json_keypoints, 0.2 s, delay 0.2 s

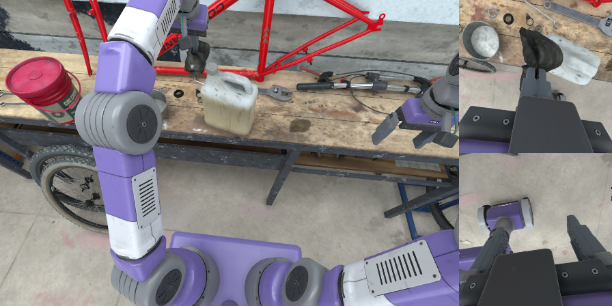R 390 -376 290, 0 0 -100, 0 -100 0, 92. L 590 170 366, 33 4 -94, -1 -100 -5, 4. Camera 35 7 779, 48 5 -87, 11 -99 0
{"right": {"points": [390.0, -375.9, 410.3, 389.7, -320.0, 290.3, 390.0, -431.8, 290.3]}, "left": {"points": [551.0, 165.0, 479.7, 590.0, 158.5, 365.8, 590.2, 182.2, 367.0]}}

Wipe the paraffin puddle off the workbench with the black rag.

{"right": {"points": [390.2, -376.2, 410.1, 389.9, -320.2, 290.1, 390.1, -432.0, 290.0]}, "left": {"points": [539.0, 74.5, 480.3, 576.2, 57.6, 367.1, 579.5, 77.4, 367.0]}}
